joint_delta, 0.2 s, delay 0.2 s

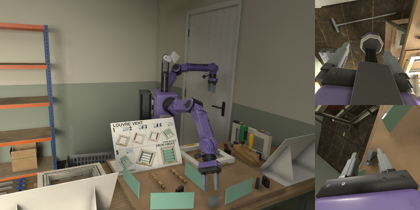R joints 139 64 -71 51 18 -24 -118, 110 -968 103, -14 -67 -73, -70 59 -41, 49. L joints 152 20 38 76 4 -111 65, 523 181 371, 0 0 -100, 0 -100 0, 94. Torso joints 748. Base. Camera -292 -1909 708, 15 97 -22, 99 -14 3

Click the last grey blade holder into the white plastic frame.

R504581563386490421497514 L499499500498501499500500 B500500500
